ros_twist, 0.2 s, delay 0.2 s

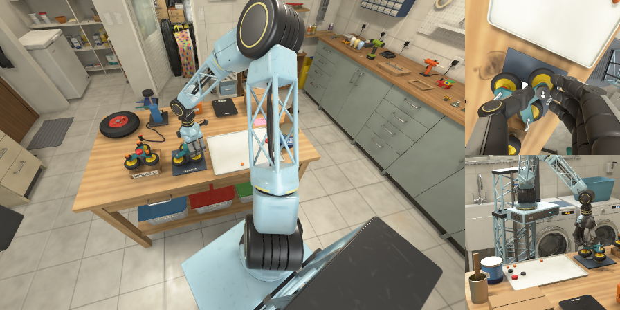R 658 -37 997, 0 0 -100, -100 0 0, 29, tips 0 -27 176, 30 24 178, 0 25 178, -30 25 178. Camera 4 160 1710, 54 -37 -76, -56 -83 0

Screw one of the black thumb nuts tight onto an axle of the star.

twist: {linear: {x: 0.000, y: 0.000, z: 0.000}, angular: {x: 0.00, y: 0.00, z: 0.00}}
gripper: {position: 0.010}
thumb: {thumb_x: 0.000, thumb_y: 0.033, thumb_z: -0.015}
index: {index_x: 0.000, index_y: -0.019, index_z: -0.008}
middle: {middle_x: 0.000, middle_y: -0.024, middle_z: -0.006}
ring: {ring_x: 0.000, ring_y: -0.008, ring_z: -0.005}
